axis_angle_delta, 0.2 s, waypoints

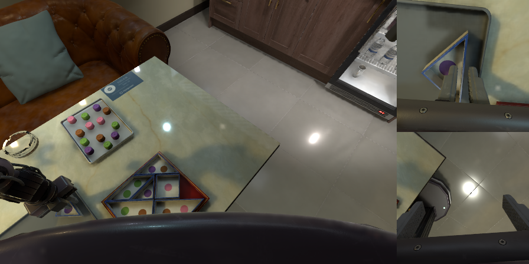R 457 -437 485, 1 0 -100, 0 -100 0, 110. L 258 418 30, 0 0 -100, 72 -70 0, 14. Base. Camera 122 -1 695, 52 -1 -86, -2 -100 0

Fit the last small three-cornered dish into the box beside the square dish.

right position: 0.0 0.0 0.0
left position: 0.0 0.0 0.0; rotation: -0.05 -1.00 -0.04 0.3
base: 0.0 0.0 0.0
